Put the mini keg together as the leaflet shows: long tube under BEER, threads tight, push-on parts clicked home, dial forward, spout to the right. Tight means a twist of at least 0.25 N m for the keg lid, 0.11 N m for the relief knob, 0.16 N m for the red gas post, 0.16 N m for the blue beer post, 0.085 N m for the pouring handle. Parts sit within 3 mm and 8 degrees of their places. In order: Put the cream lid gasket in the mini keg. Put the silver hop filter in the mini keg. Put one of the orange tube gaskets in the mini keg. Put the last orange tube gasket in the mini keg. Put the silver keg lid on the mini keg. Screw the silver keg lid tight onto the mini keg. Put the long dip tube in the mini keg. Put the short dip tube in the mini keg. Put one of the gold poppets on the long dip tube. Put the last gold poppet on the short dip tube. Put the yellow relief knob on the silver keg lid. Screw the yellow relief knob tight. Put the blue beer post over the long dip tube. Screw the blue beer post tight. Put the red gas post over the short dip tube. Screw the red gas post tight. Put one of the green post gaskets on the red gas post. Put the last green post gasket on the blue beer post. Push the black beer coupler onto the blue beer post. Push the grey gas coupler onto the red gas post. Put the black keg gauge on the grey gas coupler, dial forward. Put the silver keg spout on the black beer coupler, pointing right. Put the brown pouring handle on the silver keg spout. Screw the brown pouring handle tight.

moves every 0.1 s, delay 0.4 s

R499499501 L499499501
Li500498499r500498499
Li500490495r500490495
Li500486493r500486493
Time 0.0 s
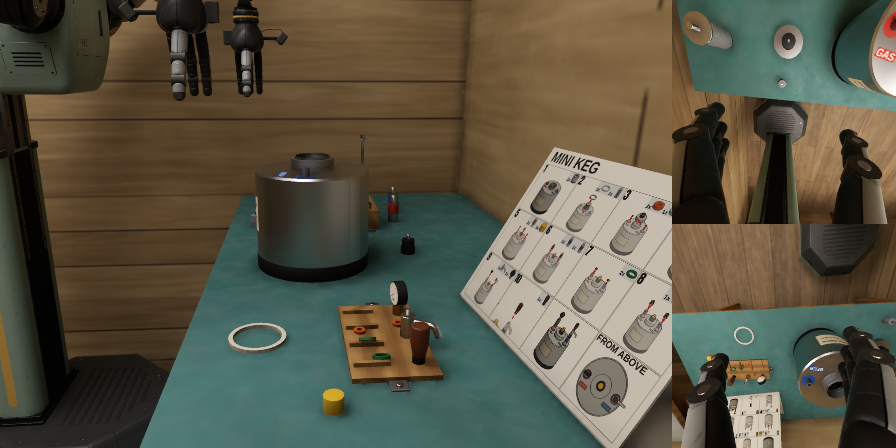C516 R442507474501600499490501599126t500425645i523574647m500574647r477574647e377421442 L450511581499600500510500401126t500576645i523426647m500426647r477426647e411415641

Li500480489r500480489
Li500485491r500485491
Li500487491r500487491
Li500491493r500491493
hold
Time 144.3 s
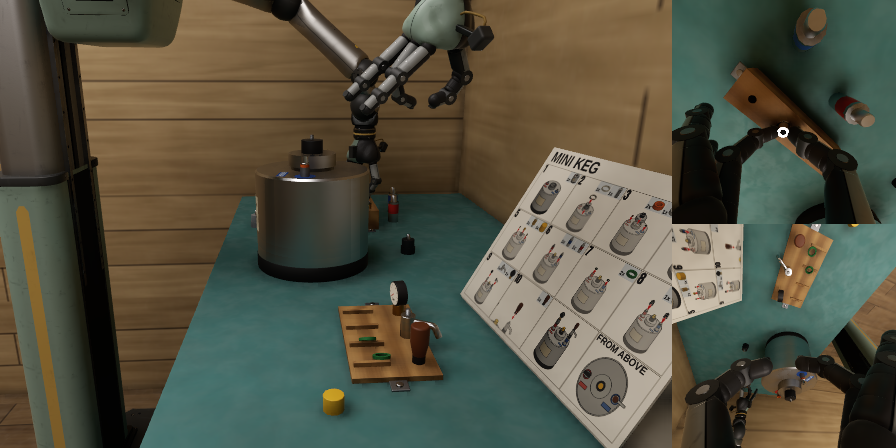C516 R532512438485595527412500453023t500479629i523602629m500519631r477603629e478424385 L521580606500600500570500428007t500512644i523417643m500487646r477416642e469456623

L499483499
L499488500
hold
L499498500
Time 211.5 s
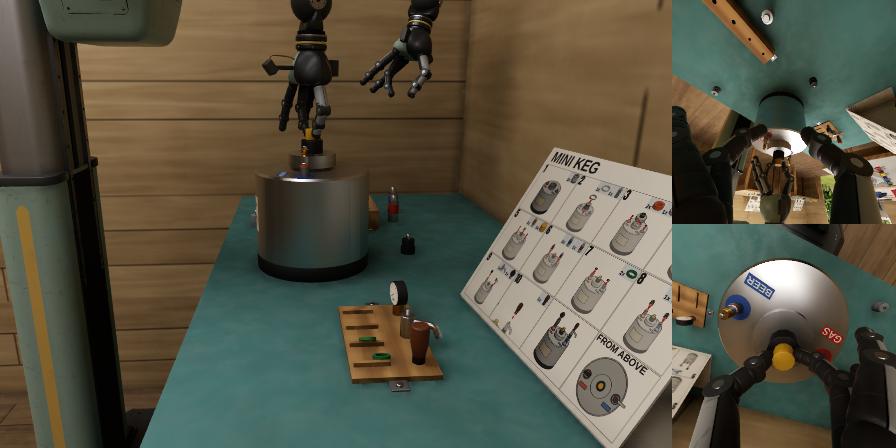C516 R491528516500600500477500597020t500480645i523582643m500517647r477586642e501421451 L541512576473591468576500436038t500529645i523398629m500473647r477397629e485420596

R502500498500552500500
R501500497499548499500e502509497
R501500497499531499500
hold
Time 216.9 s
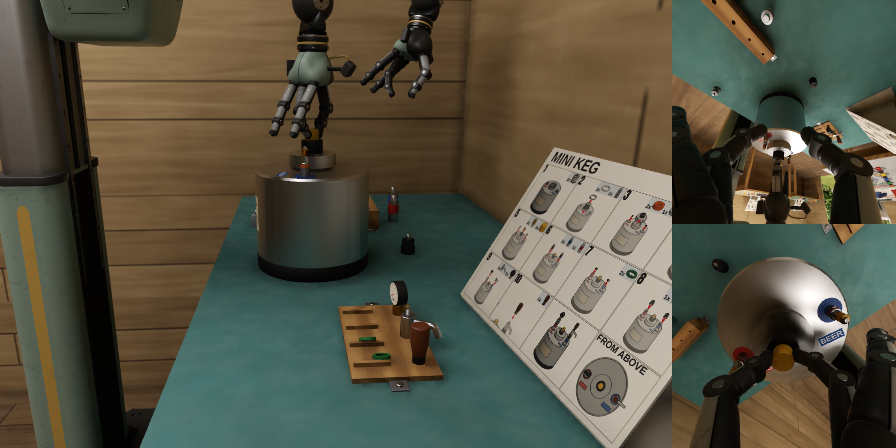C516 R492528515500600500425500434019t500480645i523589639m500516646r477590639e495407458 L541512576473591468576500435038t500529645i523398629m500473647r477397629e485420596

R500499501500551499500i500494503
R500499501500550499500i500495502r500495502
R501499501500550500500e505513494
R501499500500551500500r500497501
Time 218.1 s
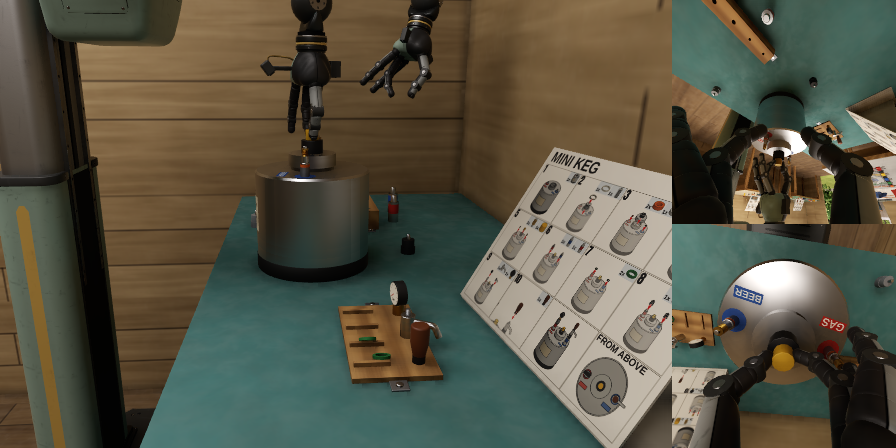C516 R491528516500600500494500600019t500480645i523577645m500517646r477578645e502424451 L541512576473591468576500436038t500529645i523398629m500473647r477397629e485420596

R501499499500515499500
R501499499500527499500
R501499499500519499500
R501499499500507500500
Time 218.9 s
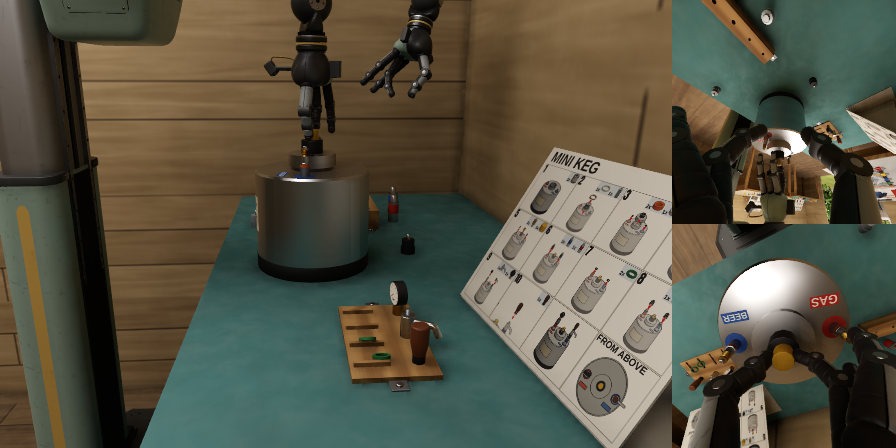C516 R491528516500600500523500597019t500480645i523577645m500516646r477578645e503426450 L541512576473591468576500436038t500529645i523398629m500473647r477397629e485420596

Rt500499500m500501500
hold
Rt500500499
Rt500500499m500500499
Rt500496500i500502499m500504500r500502499
Rt500492500i500512494m500510500r500512494
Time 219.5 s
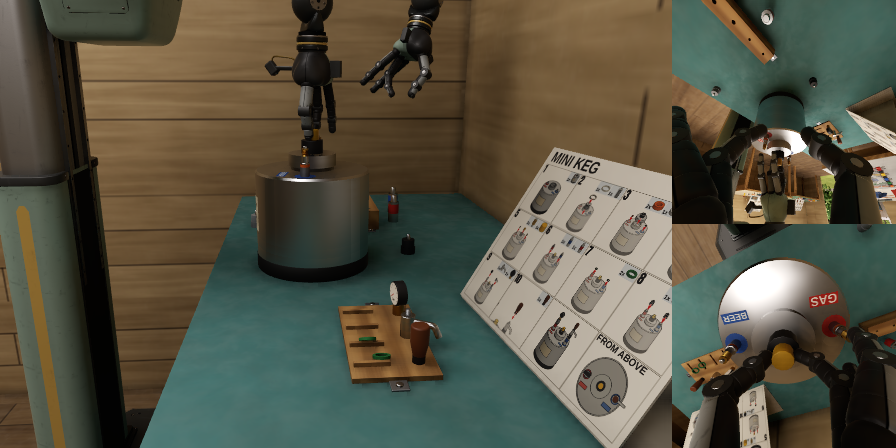C516 R492528516500600500523500597024t500478645i523577645m500519647r477578645e503426450 L542512576473591468576500436038t500529645i523398629m500473647r477397629e485420596

Rt500492500i500517491m500509500r500517491
Rt500496500i500514492m500505500r500514492
Ri500513491r500513491
Rt500501500i500510492r500509493
Rr500507494
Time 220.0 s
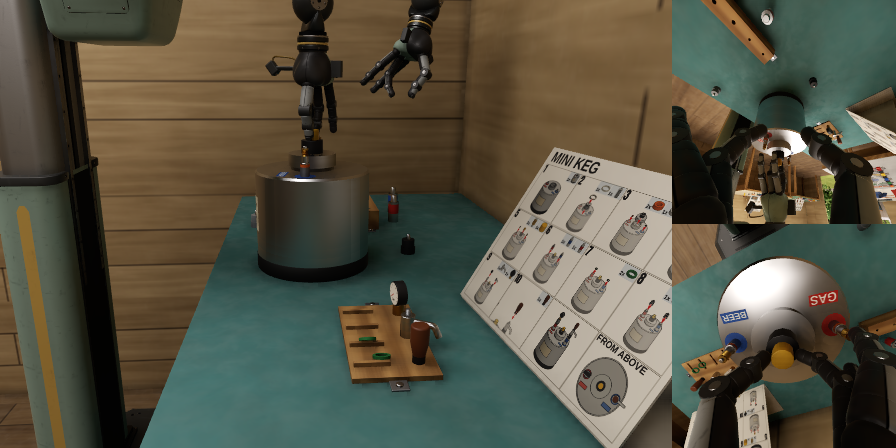C516 R492528516500600500524500597037t500472645i523587640m500526647r477588640e503426450 L541512576473591468576500436038t500529645i523398629m500473647r477397629e485419596

Ri500504496
Ri500502498r500502498
Rr500503497
R499496499
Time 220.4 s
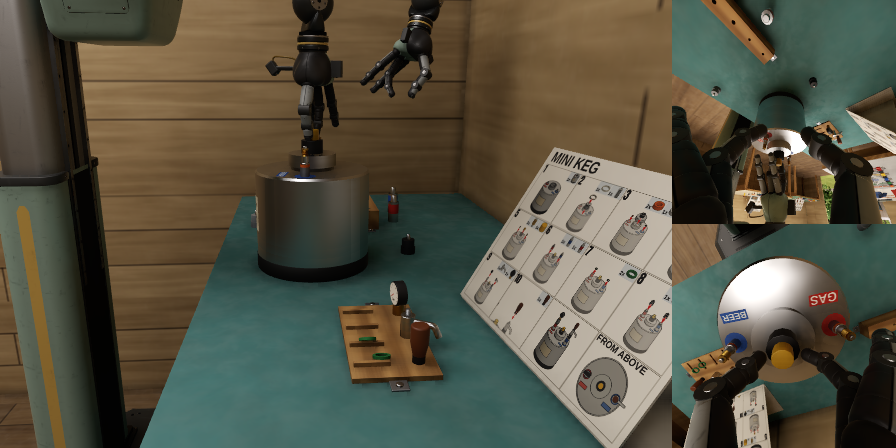C516 R492528516500600500523500597039t500471645i523600631m500527647r477601631e503426450 L541512576473591468576500436038t500529645i523398629m500473647r477397629e485419596

R499491498
R499488498
R499487499
R499489499
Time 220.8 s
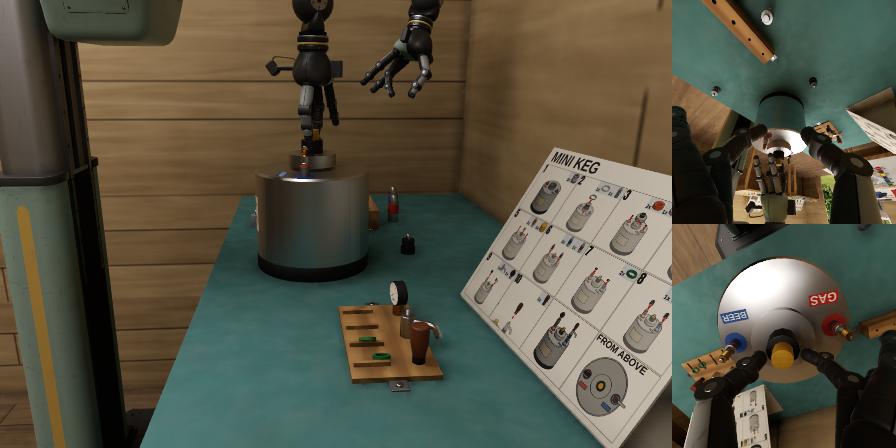C516 R492528516500600500523500597039t500471645i523602629m500527647r477600631e503426450 L541512576473591468576500436038t500529645i523398629m500473647r477397629e485419596

Re498494502
hold
hold
hold
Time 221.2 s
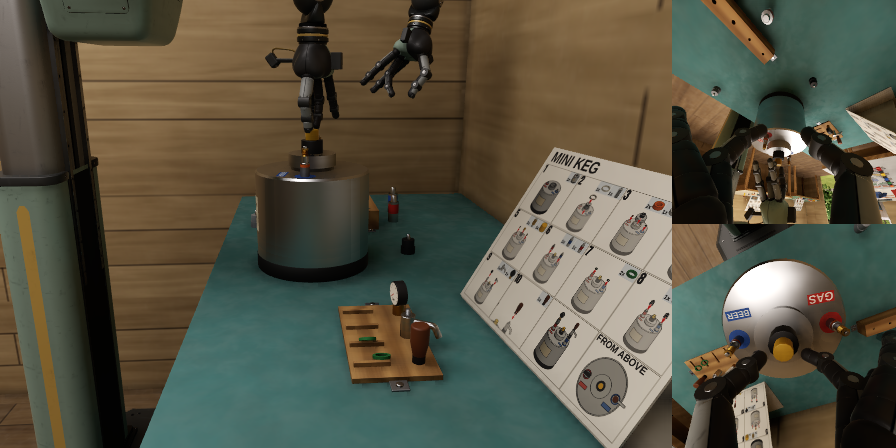C516 R492522516500600500523500597039t500471645i523602629m500527647r477600631e502423449 L541512576473591468576500436038t500529645i523398629m500473647r477397629e485419596

R499499499
R499498499e499500501 L498502498e503506495
Re498501500 L498506499e503510495
Re498504499 L498509499e503513495
Re498506498 L499511499e503515495
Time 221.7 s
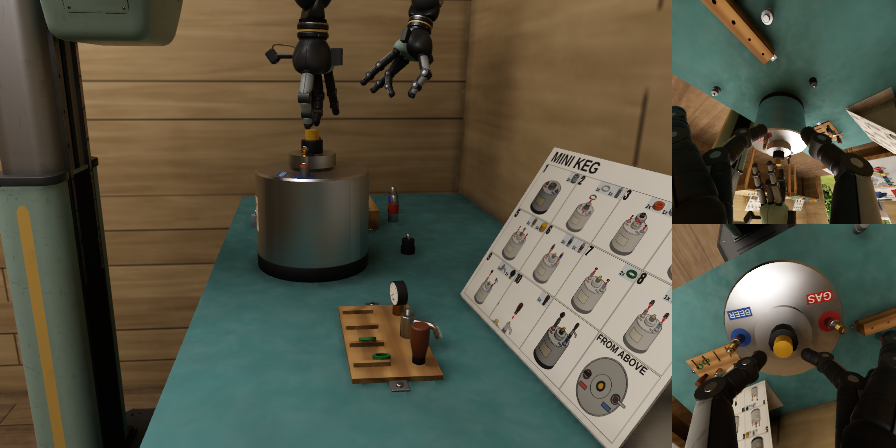C516 R492522516500600500523500597039t500471645i523602629m500527647r477600631e502422449 L541512576473591468576500436038t500529645i523398629m500473647r477397629e485419596

Re497507498 L499514498e503517495
Re497507498 L498517498e502519496
R499498499e497507498 L498518499e502521496
Re497508498 L498518499e503521496
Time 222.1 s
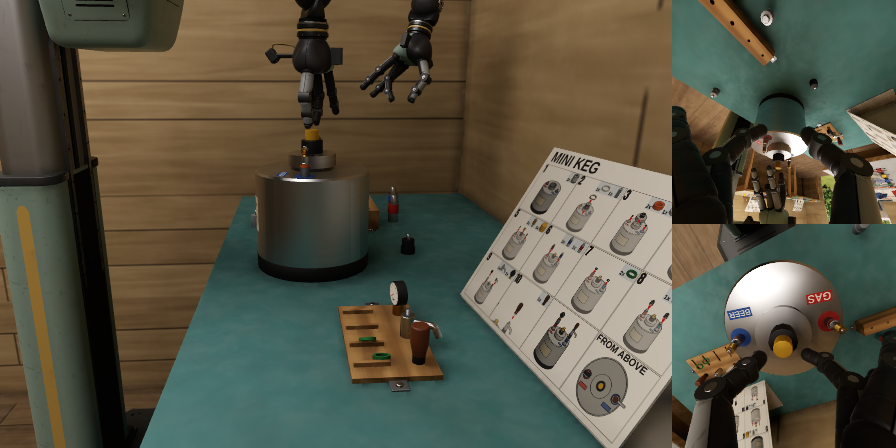C516 R492522516500600500523500597039t500471645i523602629m500527647r477600631e501423449 L542516576473591468576500436038t500529645i523398629m500473647r477397629e486424596

Re497508498 L498518499e503521496
Re497508498 L498519499e503521496
R499500499e496508498 L498517499e502520496
Re496509498 L498515499e502520495
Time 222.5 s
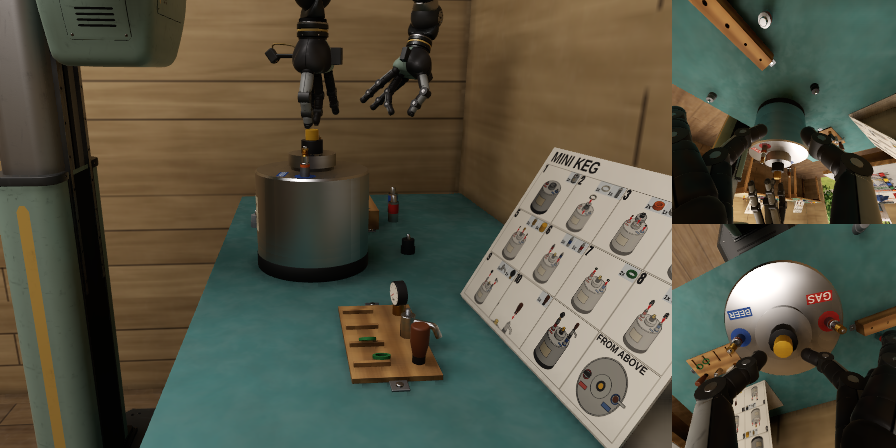C516 R492522516500600500523500597039t500471645i523602629m500527647r477600631e500426447 L541525576473591468576500435038t500529645i523398629m500473647r477397629e486432596

Re496509498 L499513499e502518495
R499499499e496508499 L499511498e502516495
Re497507499 L498509498e502513495
L498505499e502509496
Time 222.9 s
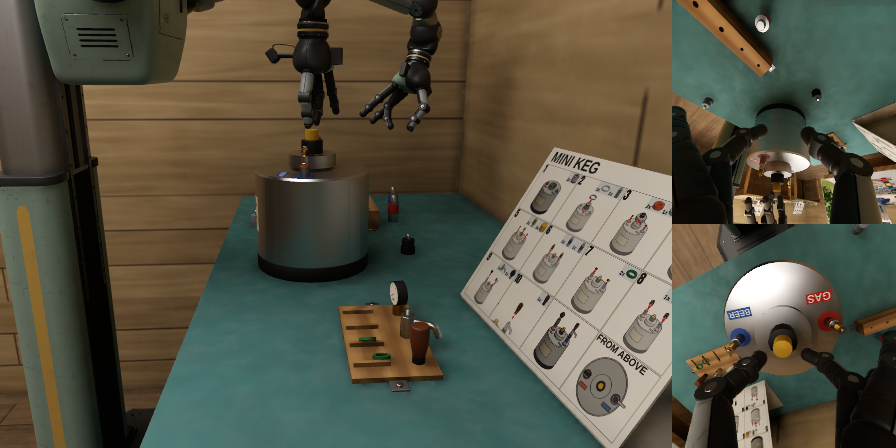C516 R492522516500600500523500597039t500471645i523602629m500527647r477600631e498429446 L541533576473591468576500436038t500529645i523398629m500473647r477397629e486440596

L498502499
hold
hold
hold
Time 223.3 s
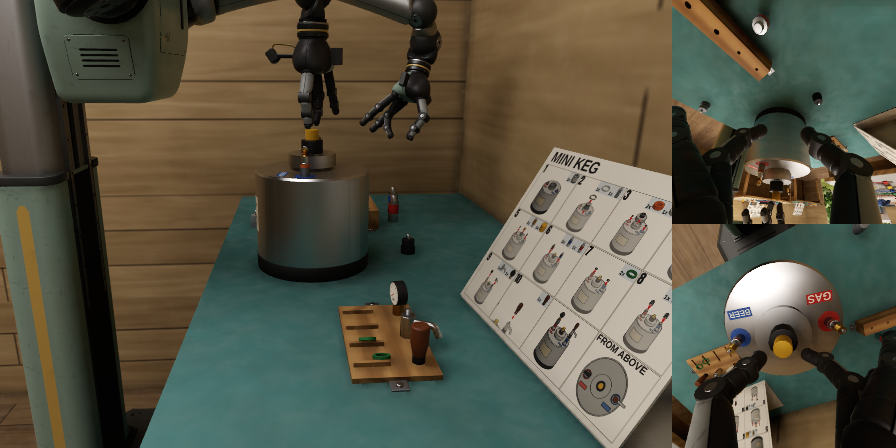C516 R492522516500600500523500597039t500471645i523602629m500527647r477600631e496431445 L541537576473591468576500435038t500529645i523398629m500473647r477397629e485445596

hold
R499493498e495491501 L500503505501500499500
R500486497e490480499 L501508513503501498500e503510499
R504482492500498499500e487475493 L503515524505501495500e502514503
R509483486500493499500e486476488 L506521533507501493500e501518508
R512488481500481498500e488482484 L506526540509502492500e500519509
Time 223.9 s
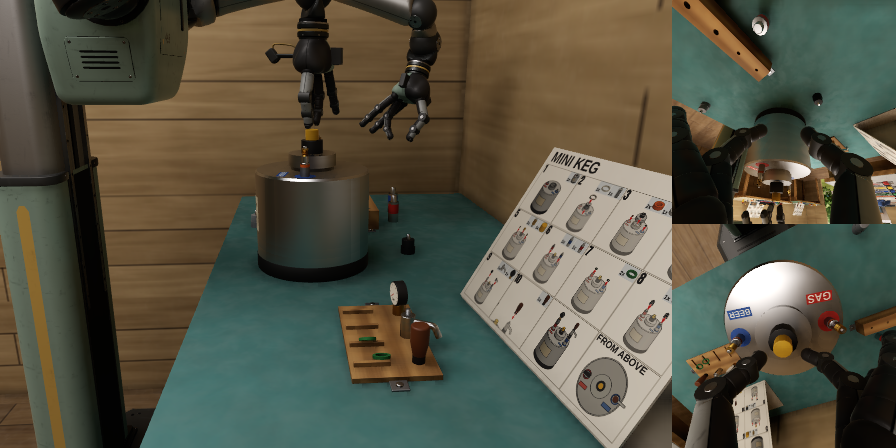C516 R492521516500600500524500597039t500471645i523602629m500527647r477600631e496430445 L542538577473591469576500435038t500529645i523398629m500473647r477397629e485445596

R513494478500470496500e491489481 L507528541510502492500e499520510
R517497472501464495500e493494474 L508528541510502491500e498523511
R521498466501462495500e492496465 L508527541509502491500e497523512
R524498464502461495500 L507527542509502491500e496524512
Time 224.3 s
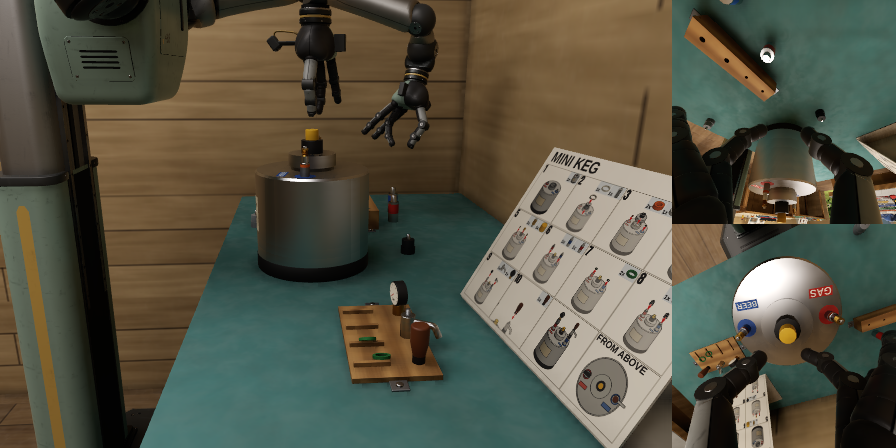C516 R496515511502600500509500600039t500471645i523602629m500527647r477600631e490420440 L545547591481596478575500434038t500529645i523398629m500473647r477397629e485452601

R523498465503462496500e493508457 L506525537509501492500e496524510
R523497464503462496500e492513455 L504523529507501494500e497522506
R524498463503461496500e489512457 L503521519505501495500
R524497464504461496500e487509461 L501517509
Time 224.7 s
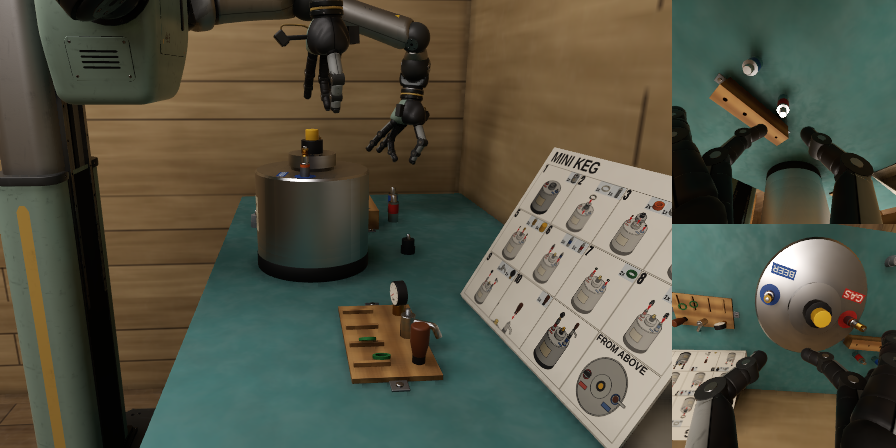C516 R503514499508600503461500592039t500471645i523602629m500527647r477600631e486417425 L548559608491599490573500431038t500529645i523398629m500473647r477397629e483461607

R523498464505462497500e487510466 L499514503
R524498464505462498500e488510473 L499508500
R525498465505461499500e492508482
R525498465505461499500e496504491
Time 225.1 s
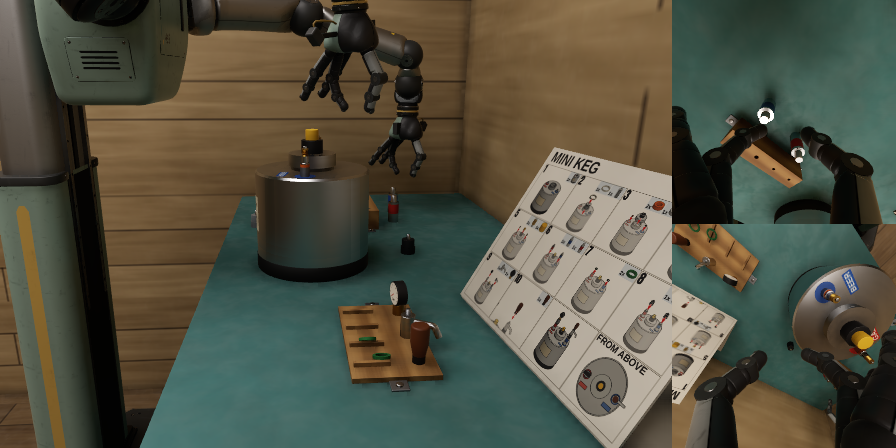C516 R516513482508599514412500548039t500471645i523602629m500527647r477600631e481422405 L551570620499600499572500430038t500529645i523398629m500473647r477397629e482468609

R524498465505462500500e502501501
R523498467505464500500e510505508 L498499499
R522498471504466500500e517510513
R515499479503475501500e517509515
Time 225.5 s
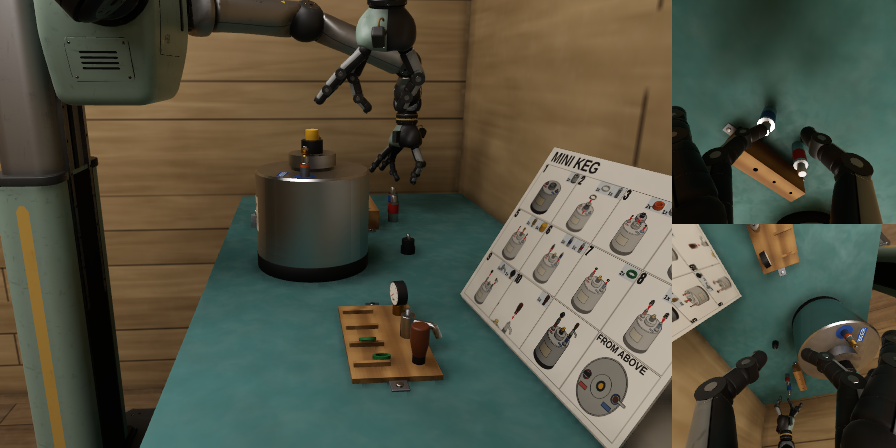C516 R525512469499597523400499499039t500471645i523602629m500527647r477600631e476425396 L551572620500600500572500430038t500529645i523398629m500473647r477397629e482470608

R508500488501485501500e512504514
R502500494500493500500e507501510
R499499499
hold
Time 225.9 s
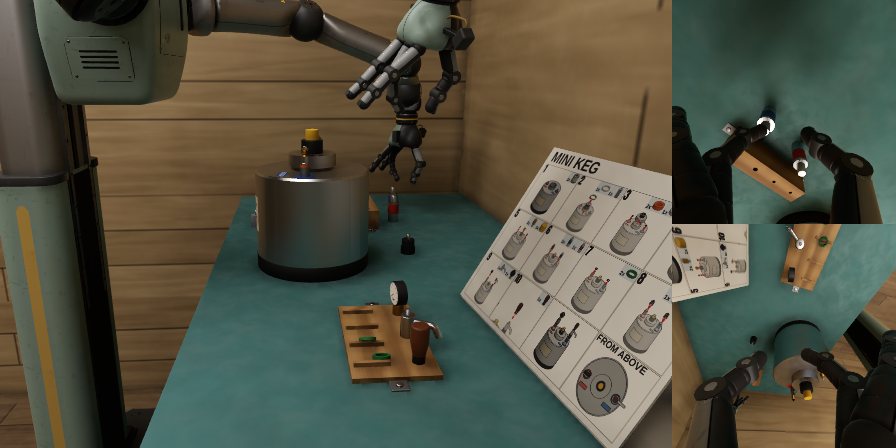C516 R536512454484595526415500447039t500471645i523602629m500527647r477600631e481428399 L551572620500600500572500430038t500529645i523398629m500473647r477397629e482470609

hold
hold
hold
L498499499
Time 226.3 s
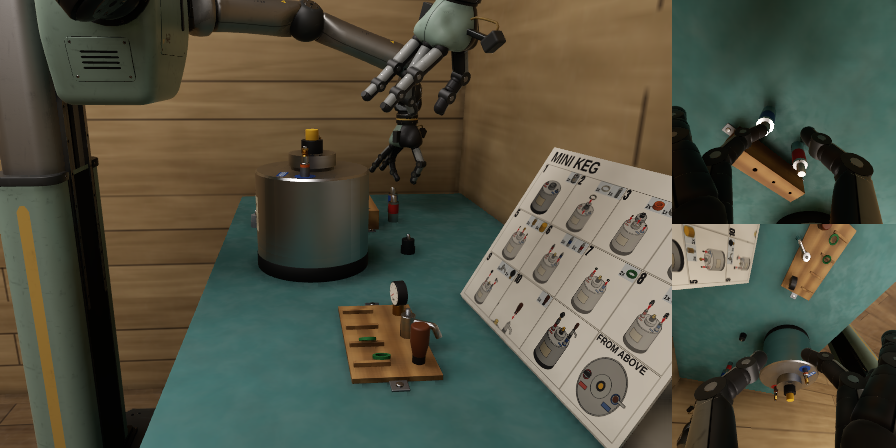C516 R537512453482595525419500442039t500471645i523602629m500527647r477600631e482428401 L551572620500600499572500430038t500529645i523398629m500473647r477397629e482470609

R498500501 L498499498
hold
hold
hold
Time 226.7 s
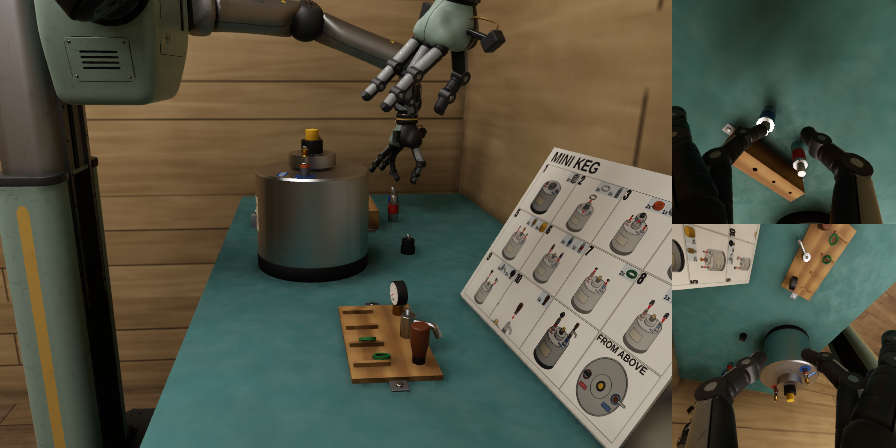C516 R537512453482595525419500442039t500471645i523602629m500527647r477600631e482428401 L551572620500600499572500430038t500529645i523398629m500473647r477397629e482470609

L493495500500503500500
L487492502500507500500
L481491504500511500500
L478494503500512500500e485497520
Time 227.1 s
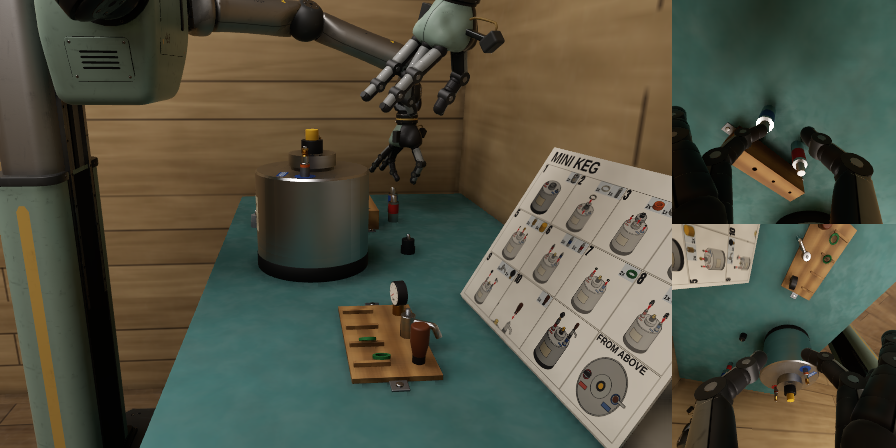C516 R537512453482595525419500442039t500471645i523602629m500527647r477600631e482428401 L550572620500600499571500430038t500529645i523398629m500473647r477397629e482470609

L484501502500508500500
L493509501500503500500
L499508499
hold
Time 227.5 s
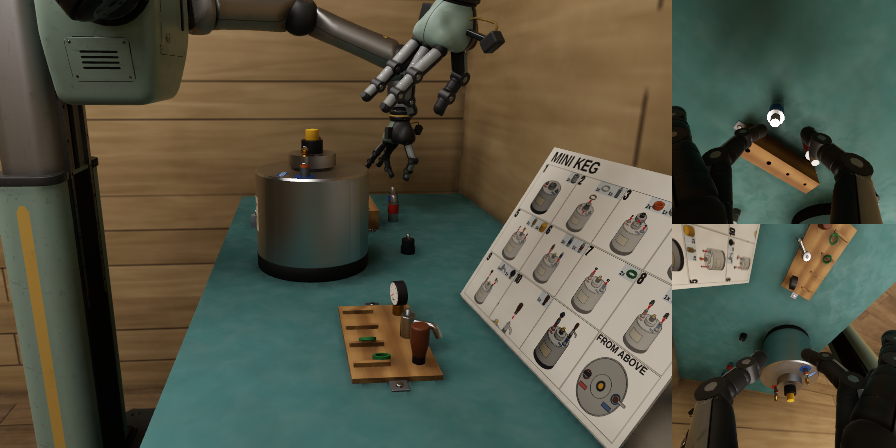C516 R537512453482595525419500442039t500471645i523602629m500527647r477600631e482428401 L543570621500600500560500420038t500529645i523398629m500473647r477397629e476466617

hold
hold
hold
hold
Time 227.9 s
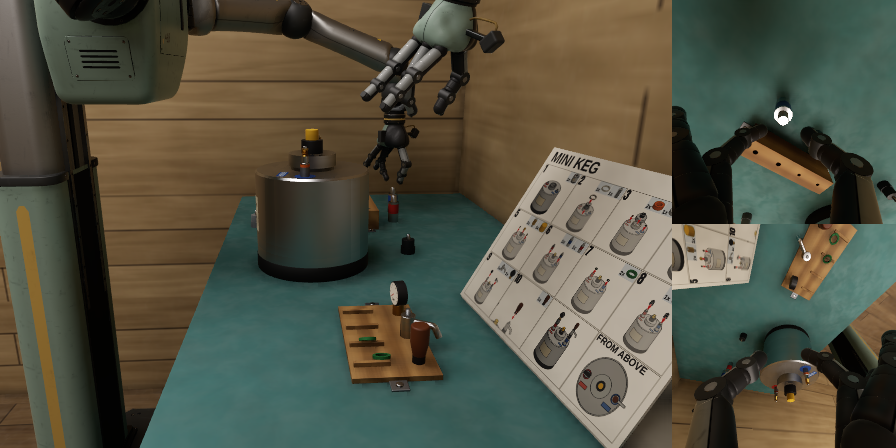C516 R537512453482595525419500442039t500471645i523602629m500527647r477600631e482428401 L543573621500600500558500419038t500529645i523398629m500473647r477397629e475468618

hold
L499505500
L498513501
L498520502
L499523501
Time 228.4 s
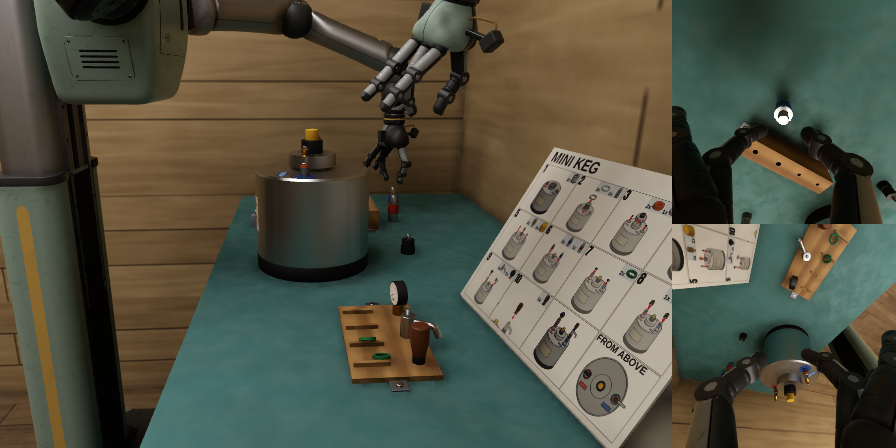C516 R537512453482595525419500442039t500471645i523602629m500527647r477600631e482428401 L542573621500600500559500419038t500529645i523398629m500473647r477397629e475467618

L499520500
L499514499
L498507500
hold
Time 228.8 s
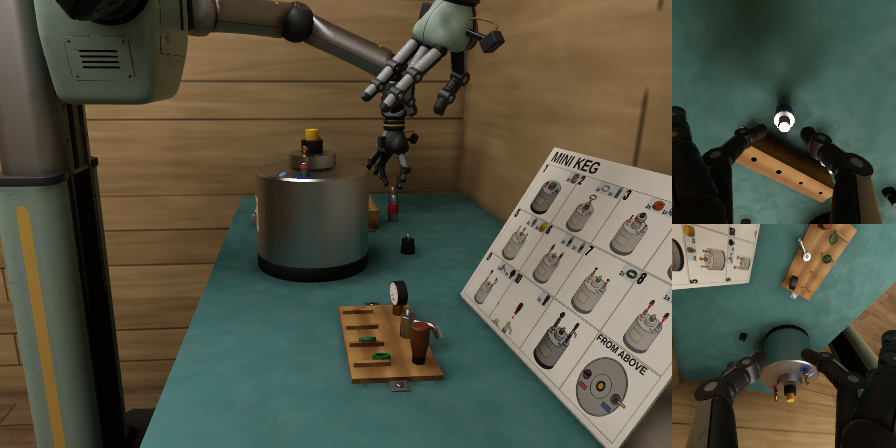C516 R537512453482595525419500442039t500471645i523602629m500527647r477600631e482428401 L542579622500600500559500419038t500529645i523398629m500473647r477397629e476473616

hold
Lt500498500m500502500
Lt500495500m500505500
L499499499m500505500
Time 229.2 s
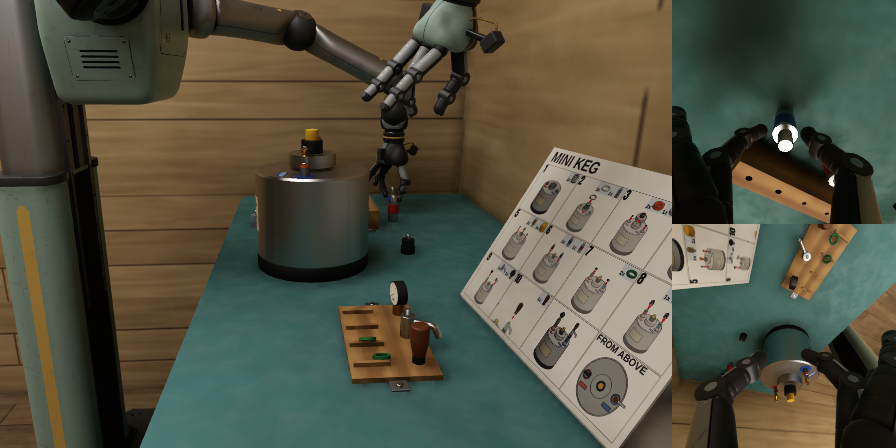C516 R537512453482595525419500442039t500471645i523602629m500527647r477600631e482428401 L542585622500600500559500419038t500529645i523398629m500473647r477397629e477475615

Lt500495500m500505500
Lt500495500m500505500
Lt500495500m500505500
Lt500495500m500505500
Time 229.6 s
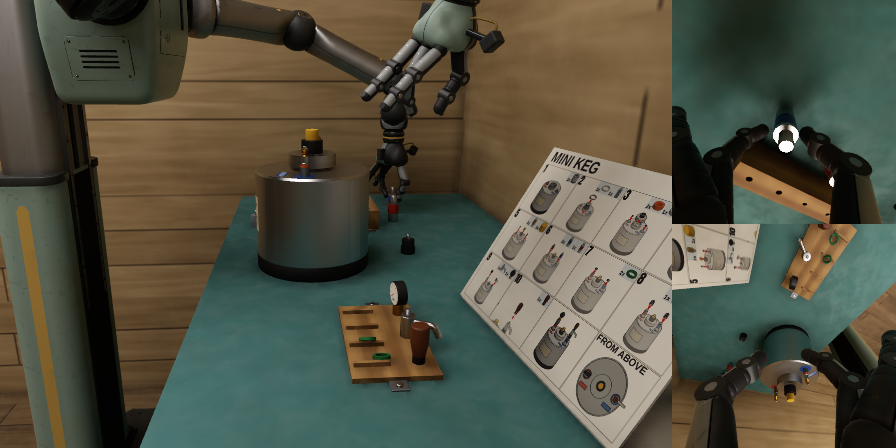C516 R537512453482595525419500442039t500471645i523602629m500527647r477600631e482428401 L542585622500600500559500419031t500525645i523398629m500477647r477397629e477475615

Lt500499500m500502500
Lt500491497i500503502m500515494r500503503
Lt500482492i500506505m500529486r500506505
Lt500475488i500506505m500537479r500506505
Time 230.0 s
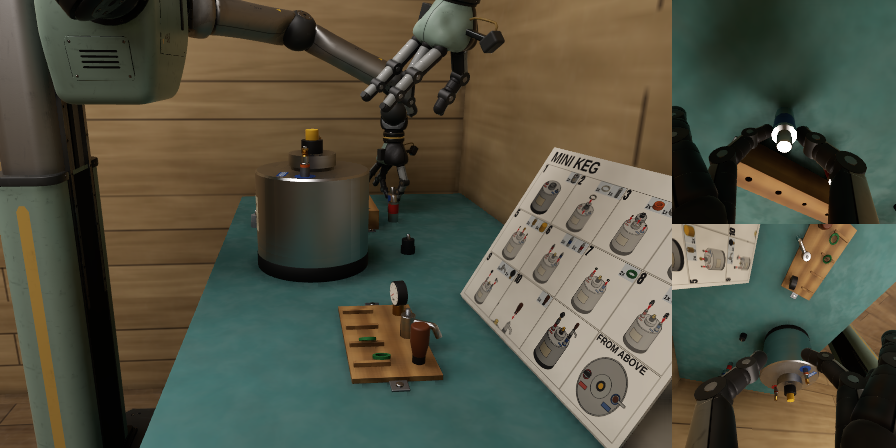C516 R537512453482595525419500442039t500471645i523602629m500527647r477600631e482428401 L542585622500600500559500419023t500521645i523398629m500481647r477397629e477475615

Li500506505m500535480r500506505
Lt500475489i500506505m500536480r500506505
Lt500476489i500507505r500506505
Li500507504r500507505
Li500507504
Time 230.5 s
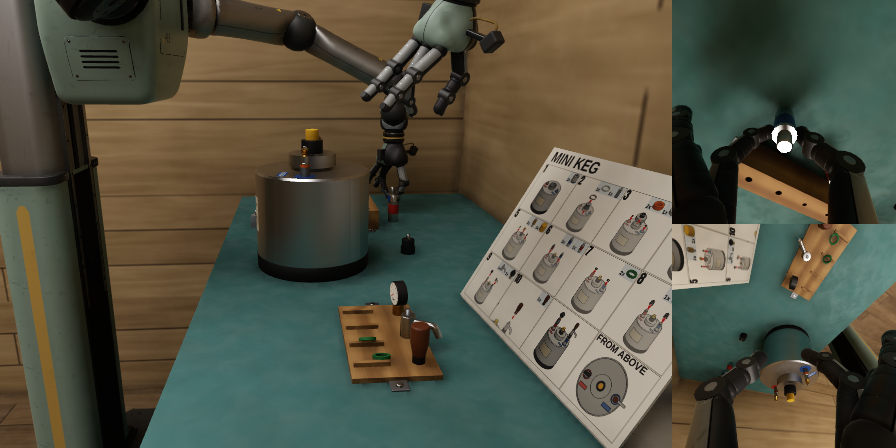C516 R537512453482595525419500442039t500471645i523602629m500527647r477600631e482428401 L542585622500600500559500419019t500520644i523403634m500483646r477403633e477475615

L499497500i500507504
L499492500i500507504r500502501
L499487499i500507504r500503501
L499484499
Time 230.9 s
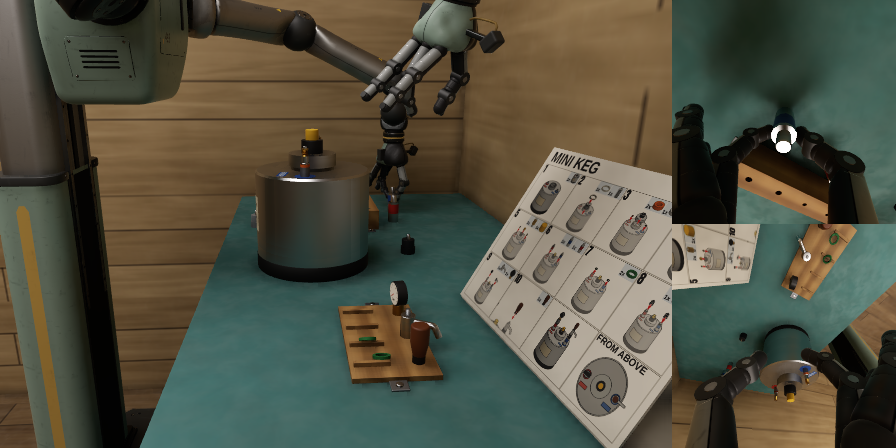C516 R537512453482595525419500442039t500471645i523602629m500527647r477600631e482428401 L542585622500600500559500419019t500519644i523412640m500482646r477410640e477475615

L498485499i500504502r500504502
L498490500r500506503
hold
hold
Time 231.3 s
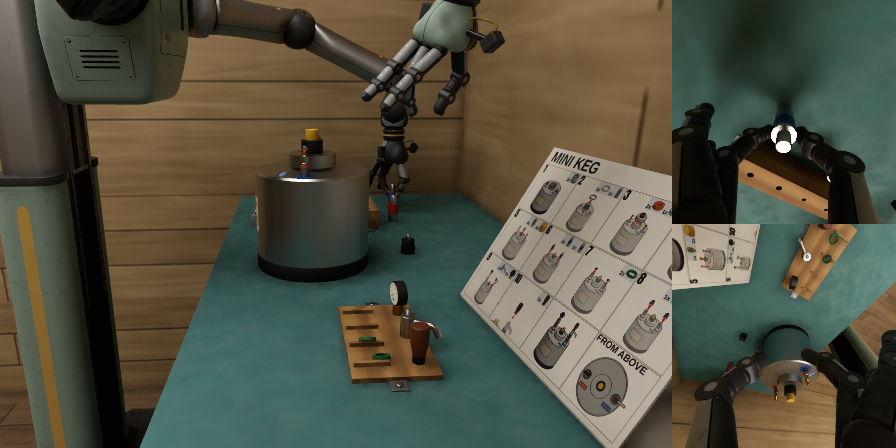C516 R537512453482595525419500442039t500471645i523602629m500527647r477600631e482428401 L542582622500600500559500419019t500519644i523419644m500482646r477414641e476473617

L499499499i500501500r500504502
L499498498
L498492497
L497485493500499500500
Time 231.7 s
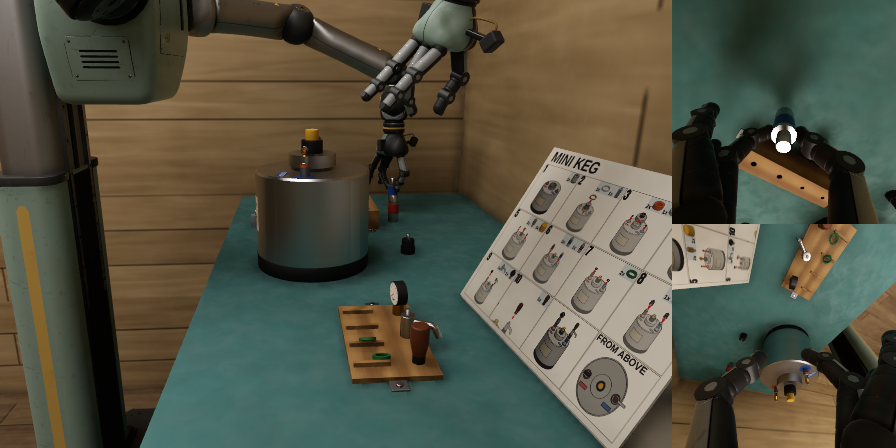C516 R537512453482595525419500442039t500471645i523602629m500527647r477600631e482428401 L542579622500600500559500419019t500519644i523422645m500482646r477420644e476471617

L494479480500494500500
L492475467500488500500
L491473460501486500500
L490472457501486500500
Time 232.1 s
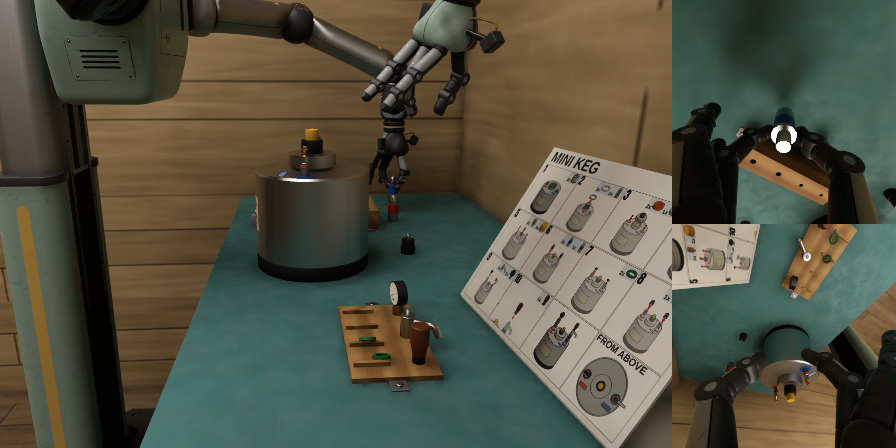C516 R537512453482595525419500442039t500471645i523602629m500527647r477600631e482428401 L542575620500600500560500420019t500519644i523423645m500482646r477422645e475469618

L490471456500486501500
L490471457499485501500e505484493
L490471456500485500500e507478489
L489471456500486501500e509475485
